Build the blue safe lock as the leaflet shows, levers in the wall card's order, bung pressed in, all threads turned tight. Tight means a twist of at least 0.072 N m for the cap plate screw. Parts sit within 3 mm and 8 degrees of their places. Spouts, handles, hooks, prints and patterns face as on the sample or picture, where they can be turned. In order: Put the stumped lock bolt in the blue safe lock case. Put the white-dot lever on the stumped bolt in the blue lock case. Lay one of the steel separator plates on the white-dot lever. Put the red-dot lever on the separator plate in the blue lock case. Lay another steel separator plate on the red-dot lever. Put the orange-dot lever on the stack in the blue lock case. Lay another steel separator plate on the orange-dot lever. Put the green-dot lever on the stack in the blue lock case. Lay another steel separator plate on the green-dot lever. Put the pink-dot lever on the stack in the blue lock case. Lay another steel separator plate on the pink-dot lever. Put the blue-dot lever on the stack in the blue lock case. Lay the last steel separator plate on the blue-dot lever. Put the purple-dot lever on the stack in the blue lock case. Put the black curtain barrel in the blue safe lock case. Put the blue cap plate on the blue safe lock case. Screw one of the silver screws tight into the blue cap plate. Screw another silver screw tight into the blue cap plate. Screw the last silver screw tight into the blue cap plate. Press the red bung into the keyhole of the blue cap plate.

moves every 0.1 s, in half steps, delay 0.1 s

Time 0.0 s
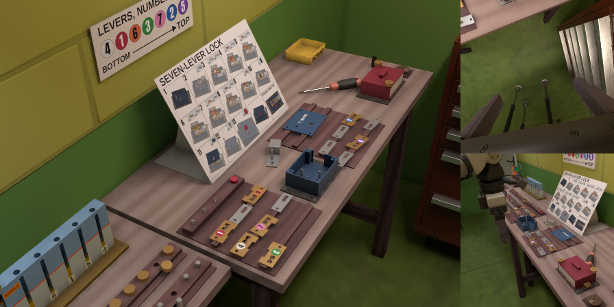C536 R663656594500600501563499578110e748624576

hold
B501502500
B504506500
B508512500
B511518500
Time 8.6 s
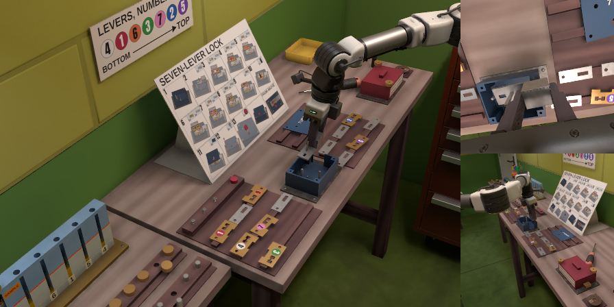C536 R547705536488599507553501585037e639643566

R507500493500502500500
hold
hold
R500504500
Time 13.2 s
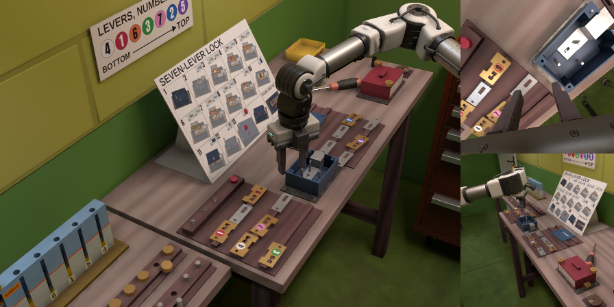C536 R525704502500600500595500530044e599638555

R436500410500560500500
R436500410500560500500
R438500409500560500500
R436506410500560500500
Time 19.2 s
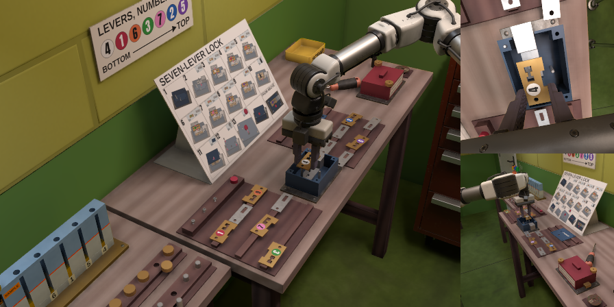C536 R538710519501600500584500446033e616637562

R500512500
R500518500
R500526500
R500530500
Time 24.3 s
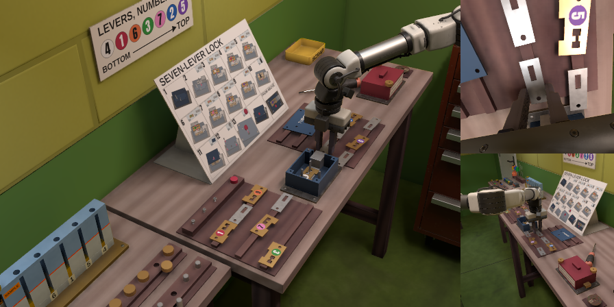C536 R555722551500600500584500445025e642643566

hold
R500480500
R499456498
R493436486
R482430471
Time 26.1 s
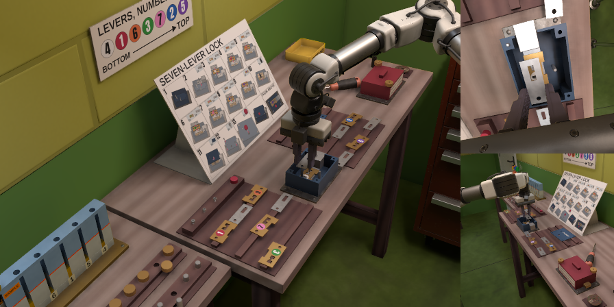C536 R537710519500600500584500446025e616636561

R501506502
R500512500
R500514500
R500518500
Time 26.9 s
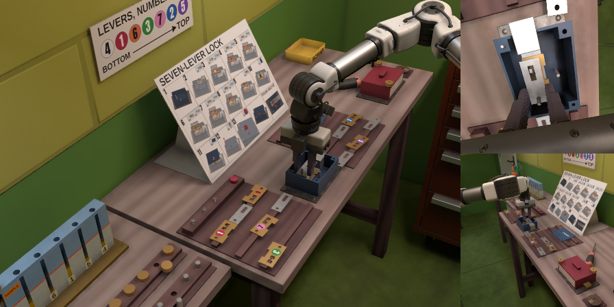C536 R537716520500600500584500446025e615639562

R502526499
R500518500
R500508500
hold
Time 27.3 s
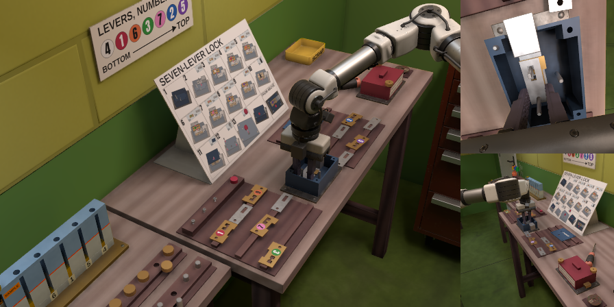C536 R537721520500600500584500446025e614641562

hold
R500500500500500500510
R500500500500500500505
hold
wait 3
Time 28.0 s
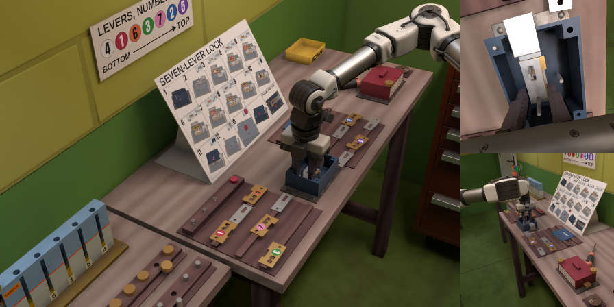C536 R537721520500600500584500446030e614641562

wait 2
R500488500
R500474500
R500454500
R495442496
R474438476
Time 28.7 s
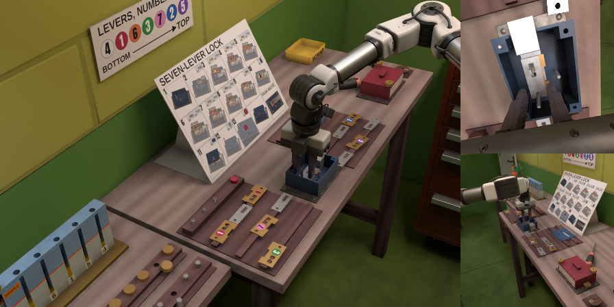C536 R537714519500600500584500446030e615637561

R447444454
R427466436
R419486427500498500500
R417498424
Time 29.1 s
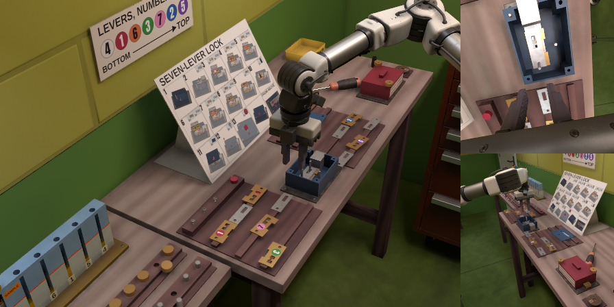C536 R525704509500600500584500446030e600634554

R414500423500498500500
R414502423
R415502422
R417504424
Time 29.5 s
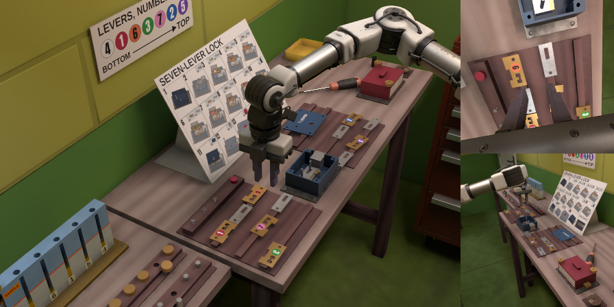C536 R508704492500600500585500447030e580637541

R415508425501498502500
R420524429
R428540438500498500500
R447544454
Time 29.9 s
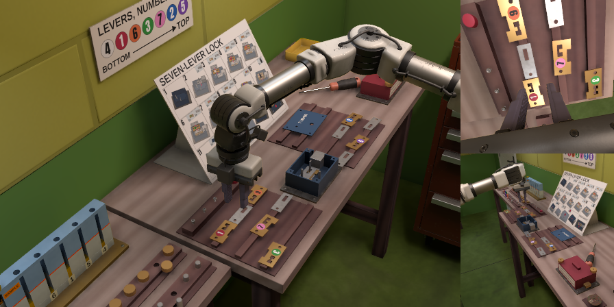C536 R493706478500600500585500448030e568640528

R466536472
R485520489
hold
hold
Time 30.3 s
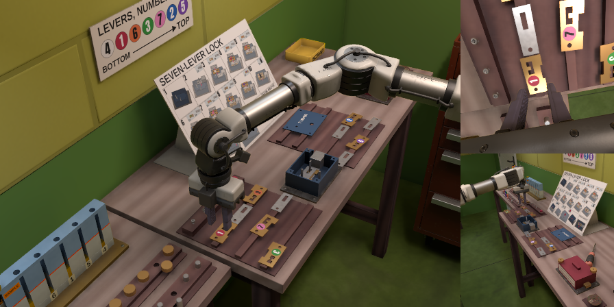C536 R485713471501600500586500448030e562646518

hold
hold
R500510500500500500514
R500520500
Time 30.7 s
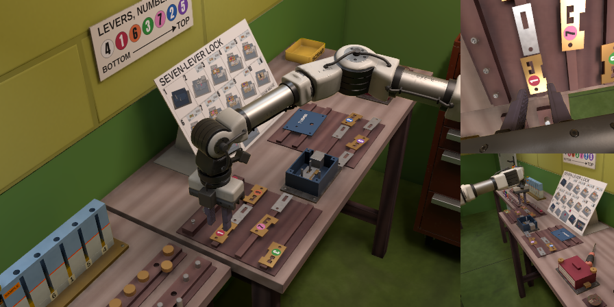C536 R485713471500600500586500448030e562646518

R500528500
R500530500
R500526500
R500518500
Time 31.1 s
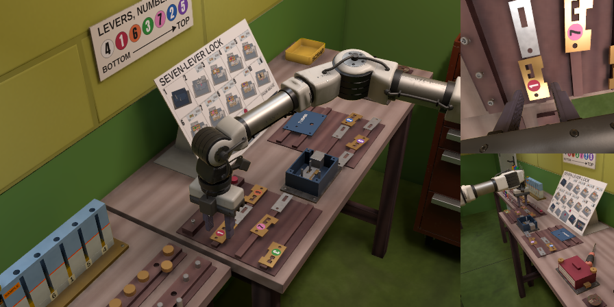C536 R485720471501600500586500448044e561649518

R500512500
R500508500
R500504500
hold
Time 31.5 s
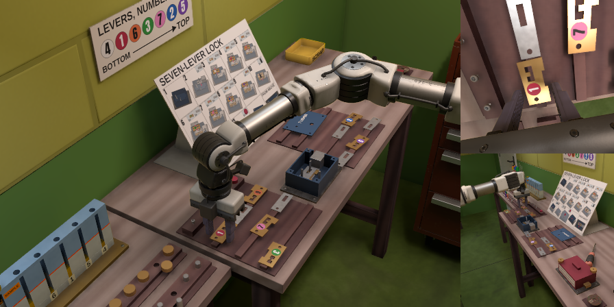C536 R485722471500600500586500448044e561650518

hold
R500500500500500500460
R500500500500500500460
R500500500500500500460
R500500500500500500463
hold
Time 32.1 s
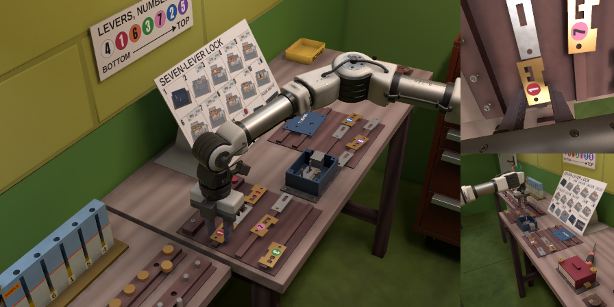C536 R485722471500600500586500448033e561650518

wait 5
R500480500
R501458502
R512434511
R526424524
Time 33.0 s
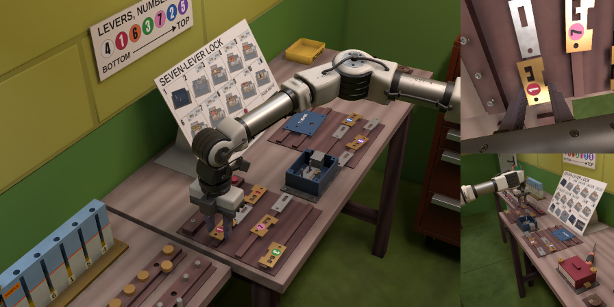C536 R485718471500600500586500448033e561648518

R548438542500502500500
R566462557
R575484567
R578494568
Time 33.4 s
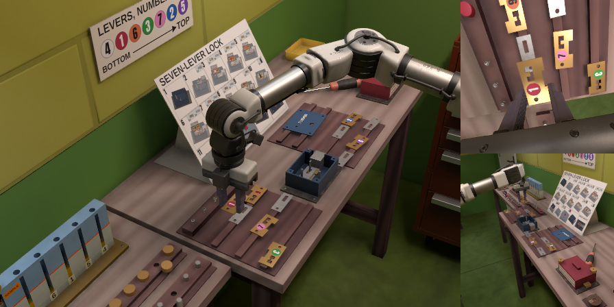C536 R494706479500600501585501448033e570639529

R578498568
R578500568
R579500570500502500500
R579500570
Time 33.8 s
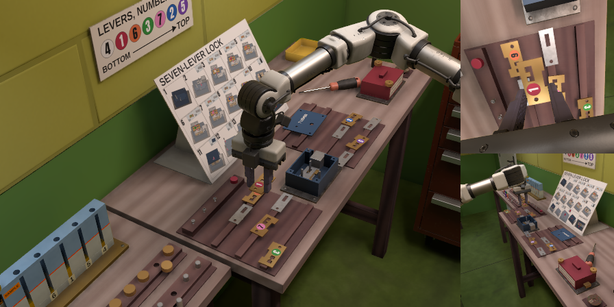C536 R510705494500600500585501448033e585636544

R578500568
R577504566499500498500
R573512564
R567520559
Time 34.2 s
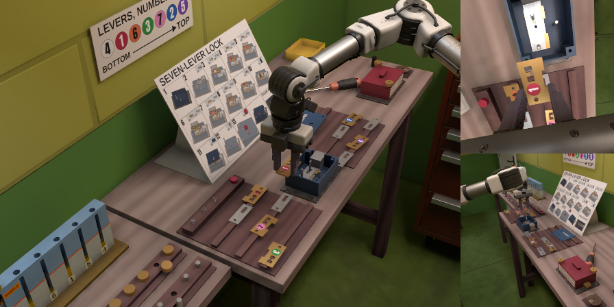C536 R528705510499600500585501447033e608634558

R551522543
R534518528
R516510513
R505504507500502500500
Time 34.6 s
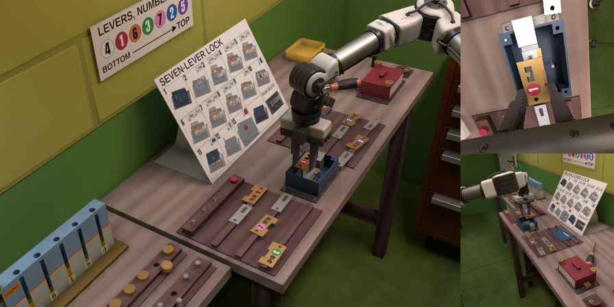C536 R537709518500600500585500447033e616635561

hold
hold
R499502498
R499506498
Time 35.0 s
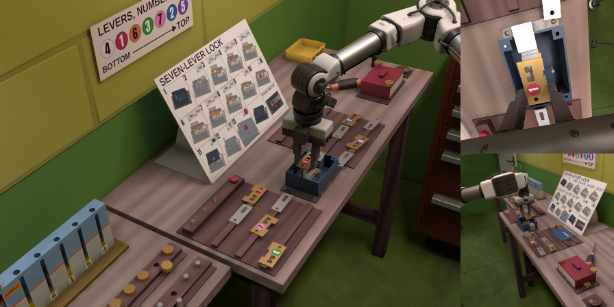C536 R538710519500600500584500446033e617636561

R500510500
R500514500
R500518500
R500522500
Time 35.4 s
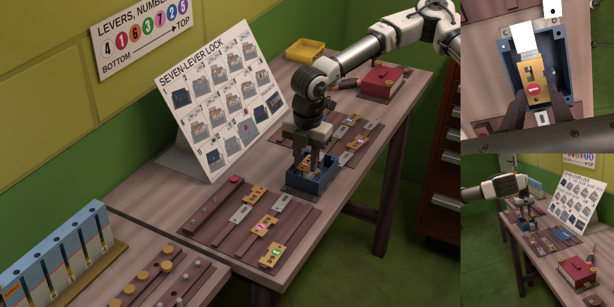C536 R538712519500600500584500446033e616636562

R502526499
R502526499
R500524500
R500524500
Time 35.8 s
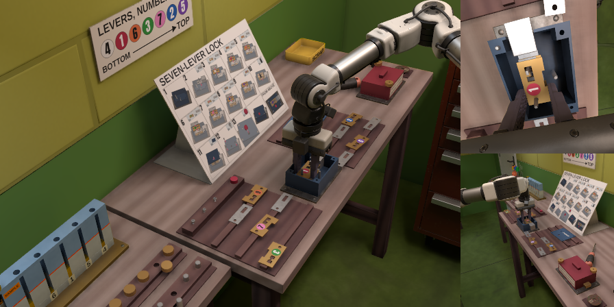C536 R538718519500600500584500446033e615640562

R500518500
hold
R500502500
hold
hold
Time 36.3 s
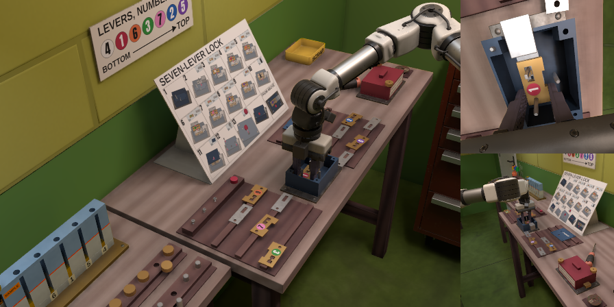C536 R538720519500600500584501446033e615641562

R500502500500500500510
R500502500500500500504
hold
hold
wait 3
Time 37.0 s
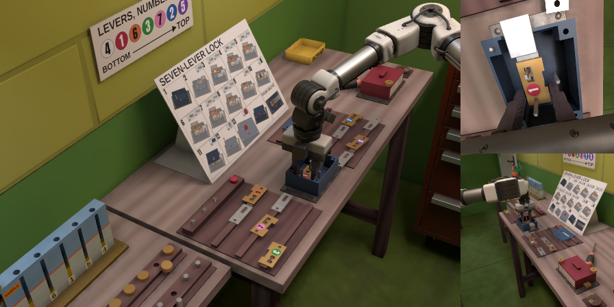C536 R538721519500600500584500446037e615641562

R500488500
R500474500
R500456500
R502442503
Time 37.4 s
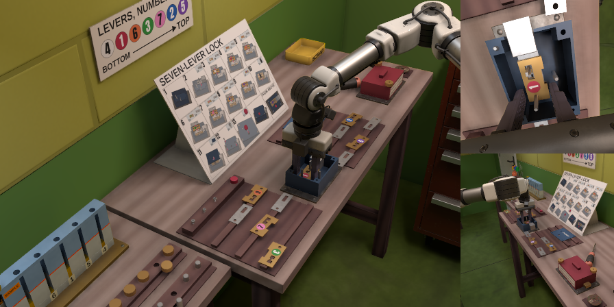C536 R538716519500600500584500446037e616638562

R520436523
R540442545500502500500e564476509
R558462564e587488513
R568482575500504500500
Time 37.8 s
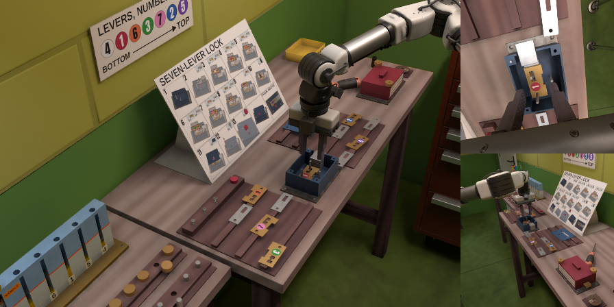C536 R545704527499600500584501446037e628633563

R572496577
R572500577499504498500
R572502577
R571500580500504500500
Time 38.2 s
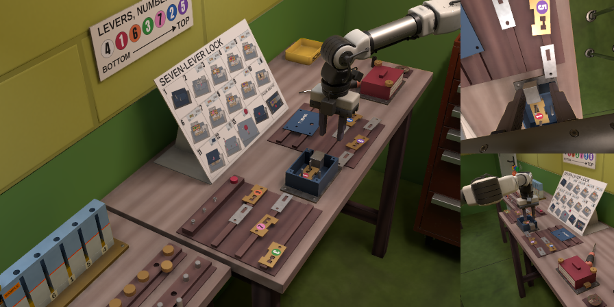C536 R560704544500600500583500444037e648634564

R571500580
R572500577500504500500
R572500577500504500500
R570502578502504499500
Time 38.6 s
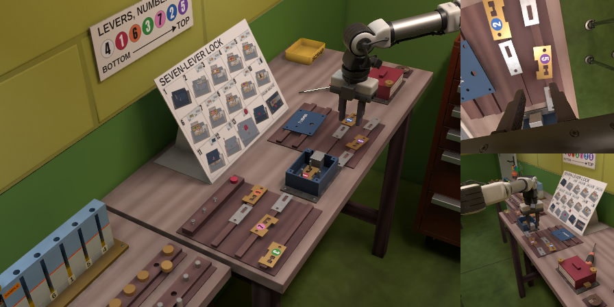C536 R575704561499600500581500441037e666635561

R571506580502504499500
R569512576
R565528570500504500500
R556542561
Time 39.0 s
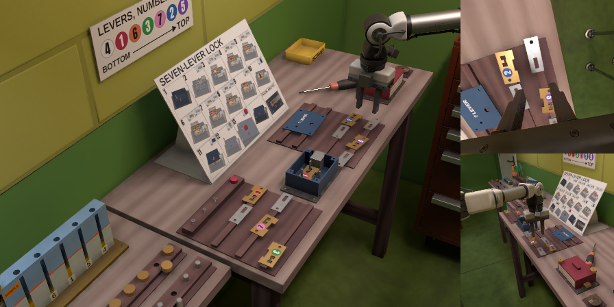C536 R589707577500600500580500439037e678637558

R540542545
R525532526
R511518512
hold
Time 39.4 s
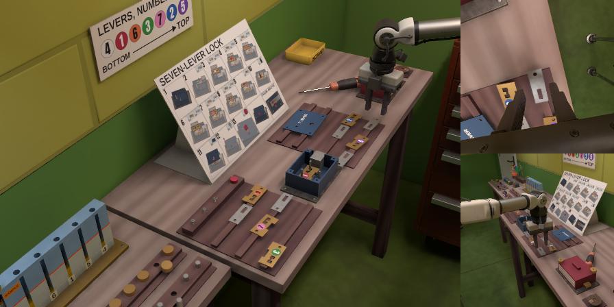C536 R596714584500600500579500439037e681641557

hold
hold
R500514500
R501530502
R501538502
